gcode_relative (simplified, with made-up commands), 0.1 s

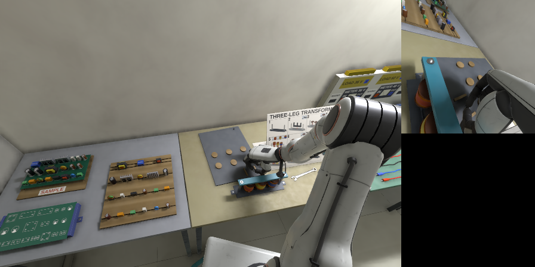R 581 12 30, 0 0 -100, 47 88 0, 0, tips 25 51 155, 26 78 157, 9 64 89, -15 61 80, -31 59 72. Base. Camera 20 173 859, 67 15 -73, 22 -98 0

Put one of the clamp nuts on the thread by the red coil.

G91 G1 X-1.1 Y0.3 Z19.3 A0.1 B0.0 C3.8 S0.0
